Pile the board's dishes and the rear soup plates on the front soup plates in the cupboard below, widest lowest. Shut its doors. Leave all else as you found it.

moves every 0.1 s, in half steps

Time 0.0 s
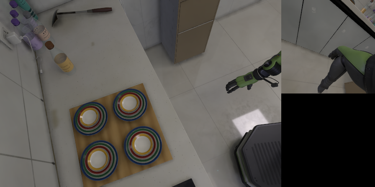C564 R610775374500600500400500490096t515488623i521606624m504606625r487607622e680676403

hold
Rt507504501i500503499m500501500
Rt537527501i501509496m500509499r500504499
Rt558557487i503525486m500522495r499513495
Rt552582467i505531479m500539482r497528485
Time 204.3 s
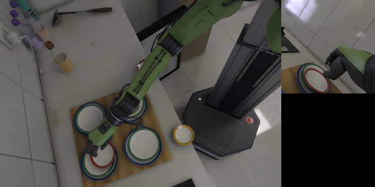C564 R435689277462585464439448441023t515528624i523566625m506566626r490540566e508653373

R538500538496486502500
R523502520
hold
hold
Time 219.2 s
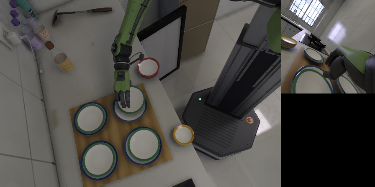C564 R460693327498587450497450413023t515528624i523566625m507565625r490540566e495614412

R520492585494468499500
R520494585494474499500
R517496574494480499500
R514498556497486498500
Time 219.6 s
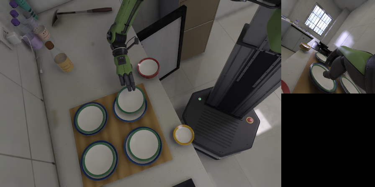C564 R465691347511584447517446418023t515528624i523566625m507565625r490540566e494611414

R508500530
R502500508500498500500
R501498498
hold
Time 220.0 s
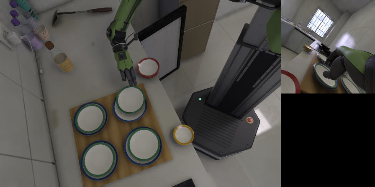C564 R466691351513584447519445419023t515528624i523566625m507565625r490540566e494611414

hold
hold
R499510506491512499500
R495524513480522498500
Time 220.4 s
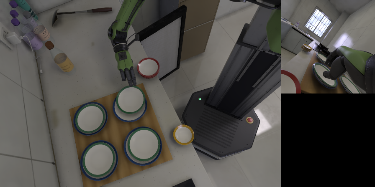C564 R465692352510581443515442420023t515528624i523566625m507565625r490540566e496612414

R494532515476526498500
R493536512476526498500
R495538501480526498500
R496538491487522499500
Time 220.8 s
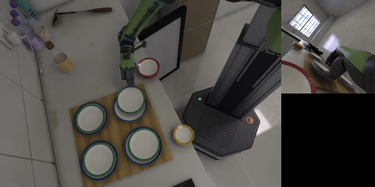C564 R464699353501571430501430429023t515528624i523566625m507565625r490540566e506629413

R499532481493518500500
R500526479497514501500
R501516487
hold
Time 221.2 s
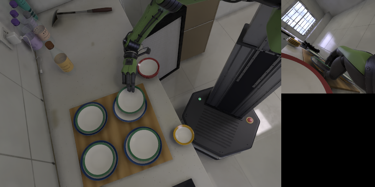C564 R463704349494569428494428431023t515528624i523566625m507565625r490540566e510635410

hold
Rt500504500i500496500m500496500
Rt500505500i500495500
Rm500496500
Rt500504500i500495500m500495500
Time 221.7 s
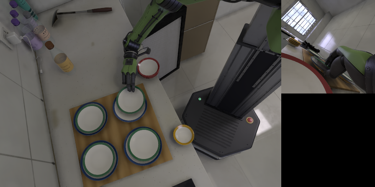C564 R463704350494569428494428431014t515532624i523561625m507561625r490540566e510635410

Rt500504500i500495500
Rt500504500i500495500m500495500
Rt500504500i500495500m500495500
Rt500499500i500495500m500495500
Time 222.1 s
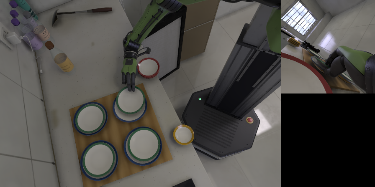C564 R463704350494569428494428431005t515536624i524556626m507555625r490540566e510635410

Ri500495500m500495500
Rt500504499i500498499m499499499
Rt501515495i498493497m499495497r500500498
Rt503527489i497488494m499490493r500500497
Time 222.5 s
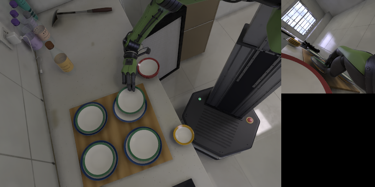C564 R463704349494569428494428431001t515537624i524554625m506554625r490540566e510635410

Rt504533484i496484492m499485491
Rt504531485r500500497
Ri497484492r500500497
R501496498
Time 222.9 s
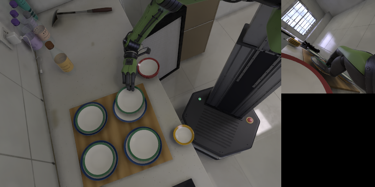C564 R463704350494569428494428431000t513539623i519553625m503552624r490541561e510635410

R500478500496492500500i500483492r500500497
R498458499488486500500
R495446493481484501500
R492440482477484500500i502482491r500501497
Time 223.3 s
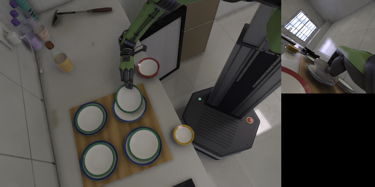C564 R463695348501561421501421439000t515541623i517555625m503552624r490541559e507633410

R484444463475490499500t504528485i502479490
R476454442479496500500t502527486
R469468425488504500500i498480490r500501499
R464476415497510501500
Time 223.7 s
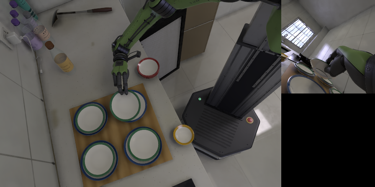C564 R458687337503552415502415448000t516541623i523554625m503553625r490542557e503635404

R464480410504514500500t500528486i496482491r500501499
R464480410506516501500i495484493m501484491
R463482407504518500500
R461484406505522499500
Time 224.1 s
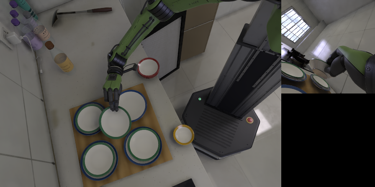C564 R449682315493555417495416445000t516541623i522554625m508553625r490543556e501635400

R461482406505526499500t499527486i497482491
R463480407504528500500
R465482408504530500500
R464484406505532499500
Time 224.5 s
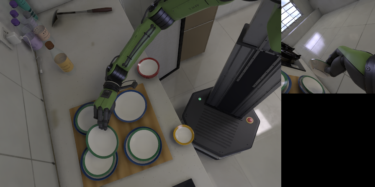C564 R442678298478558421485418444000t516541623i523553625m509553625r490543556e501639393

R465484408505534499500
R466484414505532499500i497484492m496484490
R474486429504526498500
R480488447503518499500
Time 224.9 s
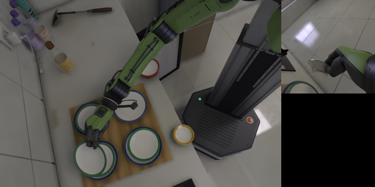C564 R434675280462561431470421447000t515540623i525552625m508554626r490543556e503646382

R489494471502510501500i495486494m497482489
R497498489500504500500
hold
R500498500
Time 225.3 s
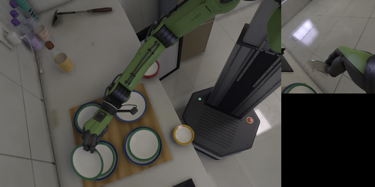C564 R433675277460562432468421447000t514541623i524553625m506554626r490543556e504648378

hold
hold
hold
R497500501
hold
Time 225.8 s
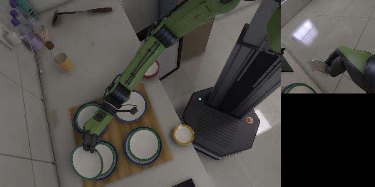C564 R433675277460562432468421447000t514541623i524553625m506554626r490543556e504648378

hold
Rt502527487i496485493m498481488
hold
R501510498
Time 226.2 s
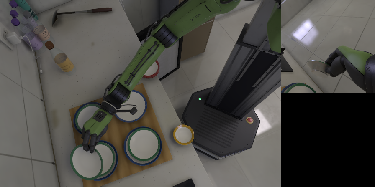C564 R433675277460562432468421447000t515540623i525552625m507554626r490543556e504648378

R503534499500502500500
R503550499
R503554499500502500500
R507552504
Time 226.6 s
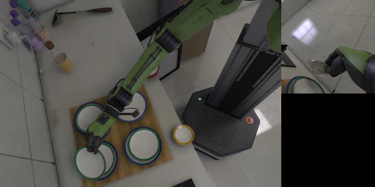C564 R433684277459562433467421448000t515540623i525552625m507554626r490543556e507651373

R511548513
R512544519
R511544518
R509540512
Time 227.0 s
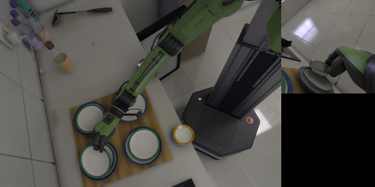C564 R436694281458562433467421448000t515540623i525552625m507554625r490543556e509653371

R504534505500502500500
R502526501t501515494i497493497m499491495
Rt500501499i500501500m500501500
Rt500499499i500502500m500502500
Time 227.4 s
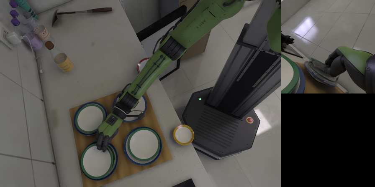C564 R436700281458561433467421448000t515538624i524552625m507553625r490543556e510654368

Rt500499499i501503500m500504500
Rt500498500i501504500m500504500
Rt500496500i500507500m500506500r500499503
Rt500495501r500499505
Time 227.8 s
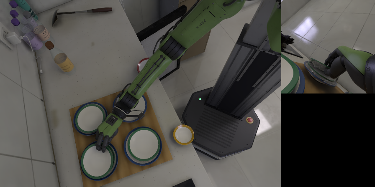C564 R436700281458562433467421448008t515534624i525556625m507558625r490542556e510654368

Rt500496501r500499505
Ri499502501r500499506
Rr500499505
Rr500499504
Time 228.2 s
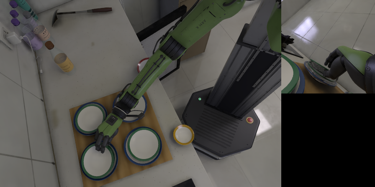C564 R436700281458562433467421448018t515528625i524561626m507561625r490541563e510654368

hold
R500500500t501503499r500500501
R502498504t501498499i500505499m499505500r500500501
R507494511500496500500t501497499
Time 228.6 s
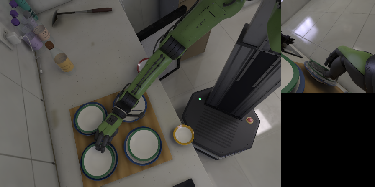C564 R437699282458562433467421448021t515527624i524563625m506563625r490540566e510654368

R510492519500494500500i500504500
R512492523503494499500
R512478523506494497500
R509456521511494493500t500502500
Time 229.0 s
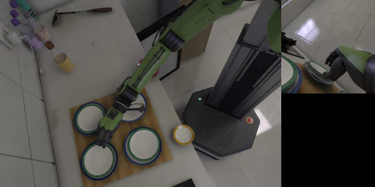C564 R439696287462564434468423444025t516525624i524566626m506566625r490540566e510653376

R519446511515496490500t500502501
R540454495518500489500
R560472479520506489500
R572488470521512487500t499501500
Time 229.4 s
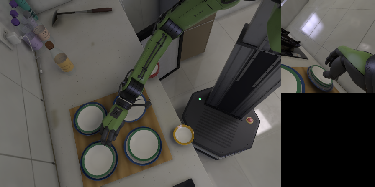C564 R449688285466576444461435435024t516527625i524566626m506566625r490540566e510649388

R580500465521514487500
R583506464520514486500
R577506466519512488500
R564504472516508488500
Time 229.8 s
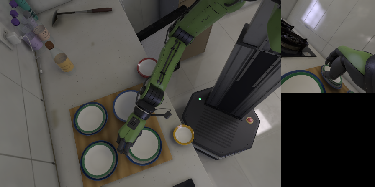C564 R465689278469586459449449431023t515528625i524566626m506566625r490540566e520656384

R544504484511504493500
R522502494505502496500
hold
hold
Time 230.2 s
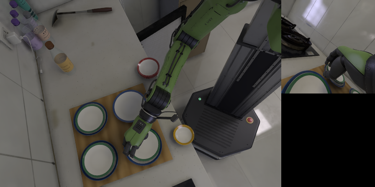C564 R469690277472588463446453430023t515528625i524566626m506566625r490540566e524659380

hold
hold
R497508485
R493516468
R489524455
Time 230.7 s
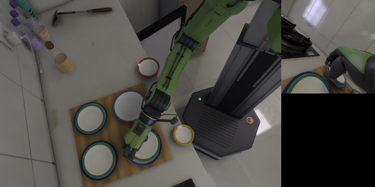C564 R469691275471588463446453430023t515528625i524566626m506566625r490540566e526660376

R487528446
R488530452
R492530466
R496530484
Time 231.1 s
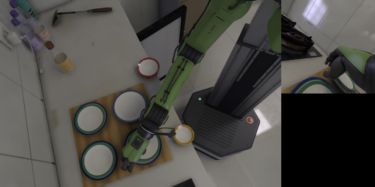C564 R467697265471588463446453430023t515528625i524566626m506566625r490540566e528662364

R499524497
R504516509
R508510518
R510508522500498500500
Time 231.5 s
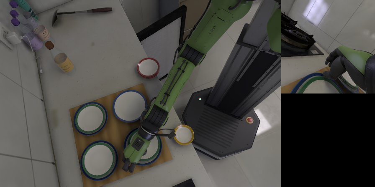C564 R467702266472588463446453430023t515528625i524566626m506566625r490540566e528663365

R510508522
R511510525
R509506524t500497500
R507484516
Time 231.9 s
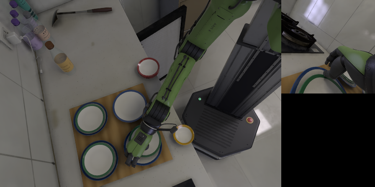C564 R469703270472588462447453429020t515530624i524566626m506566625r490540566e529662370

R505460512499500502500t500496501
R515452534498498503500t500498500
R529456565496492502500t500501500
R538466586495486504500t500501500
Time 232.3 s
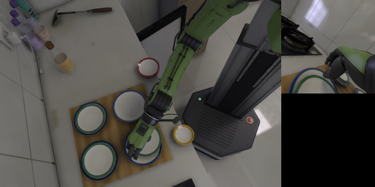C564 R472694278472587460449451429024t515527624i524566626m506566625r490540566e528659382

R541478593494478503500
R542490591494468503500
R541496586494462503500
R534500570496462500500
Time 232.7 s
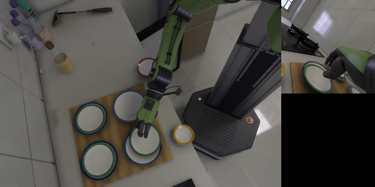C564 R480691295477585452464447423023t515528625i524566626m506566625r490540566e520644407

R525500553497466501500
R514500529500480500500
R504500509500492500500
hold
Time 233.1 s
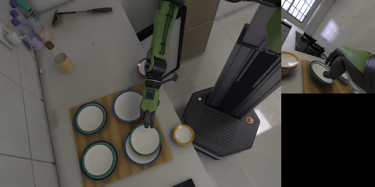C564 R485691304487584447480446418023t515528625i524566626m506566625r490540566e513634414

hold
hold
hold
R496514507490496501500
R494528515481492505500
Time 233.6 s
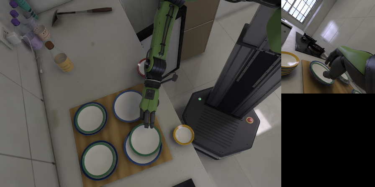C564 R485692305488582445482443420023t515528625i524566626m506566625r490540566e514635414

R492536518475494507500
R493538517474500506500
R493538505479506504500
R494534490489512503500
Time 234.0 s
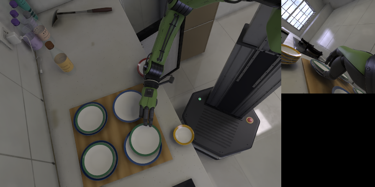C564 R483700307485571431485430431023t515528625i524566626m506566625r490540566e522644410

R498528480495512501500
R498522480498512499500
R498512487
hold
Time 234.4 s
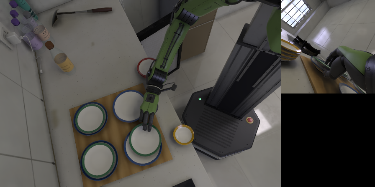C564 R482704304480569431480428434023t515528625i524566626m506566625r490540566e527650405

hold
Rt500505500i500495500m500497501
Rt500506500i500494500m500496501
Ri500494500m500495500
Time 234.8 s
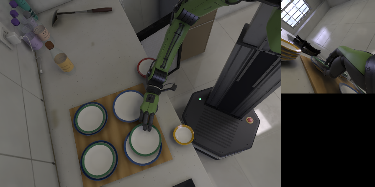C564 R482704304480569431480428434015t515532625i524561626m506563626r490540566e527650405

Rt500505500i500494500m500494500
Rt500505500i500494500m500494500
Rt500505500i500494500m500495500
Rt500506500i500493500m500494500
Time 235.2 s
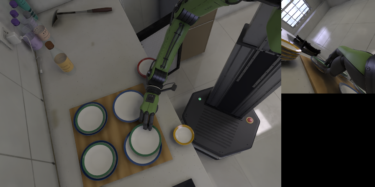C564 R482704304480569431480428434005t515536625i524555626m506557626r490540566e527650405

Rt500506500m500494500
Rt500502499i499497499m500497500
Rt501515494i497491496m500495496r500500499
Rt503528487i496486493m499489492r500500497
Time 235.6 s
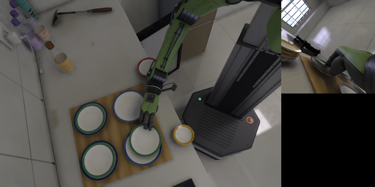C564 R482704303480569431480428434000t515538625i524552626m506553625r490540565e527650405

Rt505537480i495482491m499486490
Rt505535481m499487492r500500497
Rt505535481i494481491m500486492r500500497
Rt505535482
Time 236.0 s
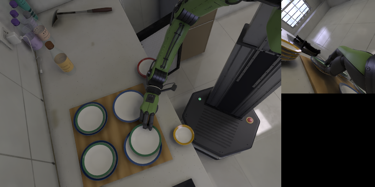C564 R482704303480569431480428434000t515539624i524552626m503553624r490540561e527650405

Rr500500497
hold
R500502500502500501500r500501497
hold
R500488500497496501500
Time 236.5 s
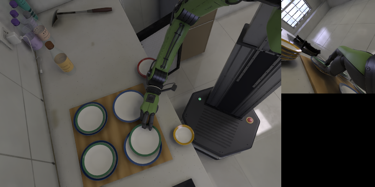C564 R482704303479569431480428434000t514539624i524552626m502553624r490541558e527650405

R500466500493490500500t505535482r500501498
R497448498487484502500
R491436495481478505500
R481436489476480505500t504534482i494479490m503485491r500501499
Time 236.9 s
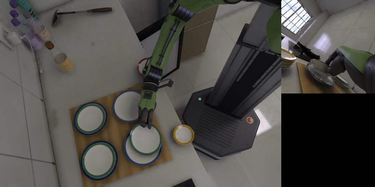C564 R482696303485564425487423437000t515540624i524553626m501553625r490542556e521645407

R465442480475486504500
R448454470482496503500
R429464459495506501500
R418470453503514499500
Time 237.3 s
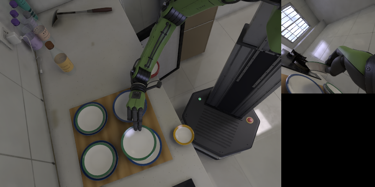C564 R473684298489553416494415448000t513541624i524551626m509555626r490543555e513645401

R414472453505520499500t506533483i494483491
R412474452507524500500
R412474452507528500500
R415474451508530498500t509533483i494485493m495480489
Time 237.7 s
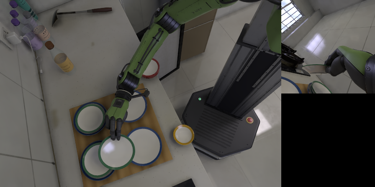C564 R451678287476557422483418445000t511541623i525548624m510557626r490543555e506645392

R417474452506530497500
R427478458505528499500t511532483i494486493m495479487
R442484464505524499500
R463488476503516499500
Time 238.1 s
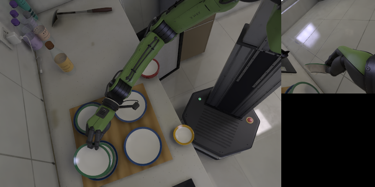C564 R436673279462561431471421446000t511541623i525549625m508556626r490543555e503647381

R484494488
R495498497500502500500t511533483
hold
hold
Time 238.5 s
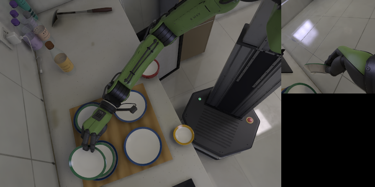C564 R433673278460562432469421447000t512541624i525549625m508556626r490543555e502647379

R502522497499502502500t512533483i493484492m497479487
R503546495
R505556496498504499500
R503554499t513533483
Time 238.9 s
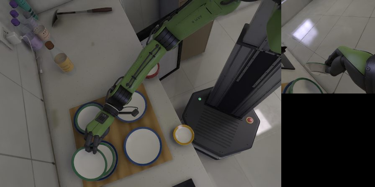C564 R434680277459561432468421448000t512541624i525550625m506556626r490543555e505651375

R507552511
R511546520
R511544520
R510540515t513534482i494482491
